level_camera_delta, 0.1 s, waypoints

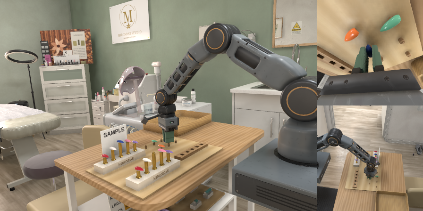R 24 348 1011, 1 100 -1, -34 1 94, 13. Base. Camera 391, -1 19 98, 100 5 0

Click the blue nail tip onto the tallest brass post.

R517490487501528500487 B500500500
